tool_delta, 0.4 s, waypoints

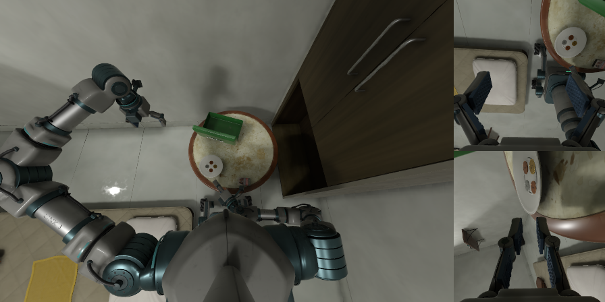R -60 882 136, -57 39 72, 23 92 -31, 19. L -301 524 313, 0 100 0, 100 0 6, 96. Camera 1460, 0 93 36, 100 0 0

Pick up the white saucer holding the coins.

R534516528 L500500500500500500500
